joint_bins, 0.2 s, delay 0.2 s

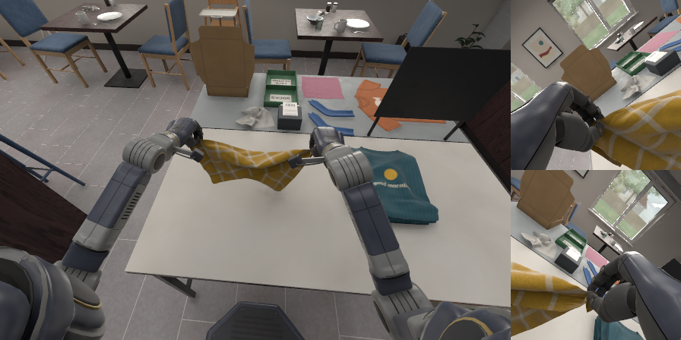R joints 32 25 -52 108 -3 -65 25, 572 -132 1085, 43 2 -90, 90 5 43, 0, tips 15 44 121, 21 56 125, 4 57 124, -13 53 122, -28 55 109. L joints 63 38 -72 102 24 -49 16, 593 238 1073, 44 -6 -89, -89 11 -45, 0, tips 16 -44 122, 21 -57 125, 5 -55 125, -12 -51 122, -28 -53 109. Torso joints 706. Base. Head 5 52. Camera 109 7 1560, 61 5 -79, 9 -100 0

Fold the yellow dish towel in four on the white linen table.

134 115 125 130 124 132 122 1 128 128 128 128 128 128 128 128 128 128 128 128 128 128 128 148 118 111 133 123 130 124 0 128 128 128 128 128 128 128 128 128 128 128 128 128 128 128 128 128 128 128 128 128
